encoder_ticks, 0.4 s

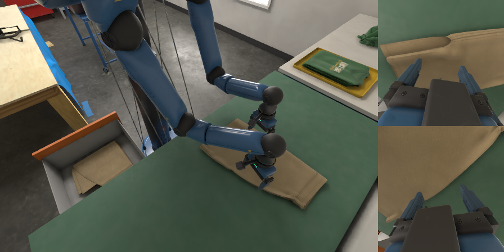R joints -3 24 85 0 -109 -52, 579 -192 288, 2 0 -100, 82 -57 2, 94. L joints -23 21 90 1 -106 80, 535 17 290, 7 -6 -100, 83 -55 9, 94. Torso joints 667. Base. Camera 501 -555 970, -32 52 -79, 86 51 -2
2015,2326,3018,2044,813,1451,94,1786,2292,3073,2064,838,2954,94,667,0,0,2048

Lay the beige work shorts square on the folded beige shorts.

1985,2258,3098,2046,792,1361,94,1813,2367,2929,2053,867,3036,94,667,0,0,2048
